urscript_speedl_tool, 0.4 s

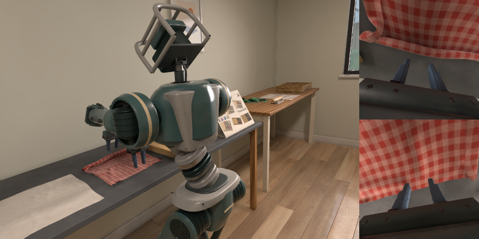R -246 504 1115, 0 100 0, 66 0 76, 42. L -435 472 1298, -25 94 23, -68 0 -74, 43. Base. Camera 1336, -2 25 97, 100 8 0

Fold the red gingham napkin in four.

speedl(in_tool([-0.004, 0.000, 0.038, 0.00, 0.02, 0.00]), a=5) # right
rq_move(157) # right
speedl(in_tool([0.000, 0.000, 0.000, 0.00, 0.00, 0.00]), a=5) # left
rq_move(156) # left
set_base([0.000, 0.000, 0.000])
